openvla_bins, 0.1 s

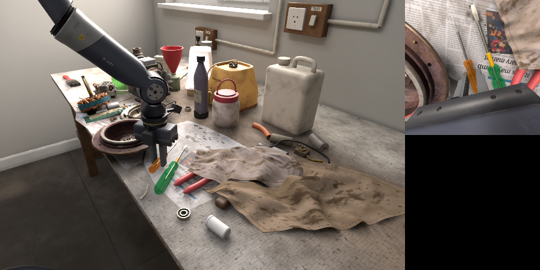R -127 75 763, 0 87 50, 93 18 -32, 19. Base. Camera 461, 0 -87 -49

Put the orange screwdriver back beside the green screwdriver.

128 129 129 128 128 128 76 128 128 128
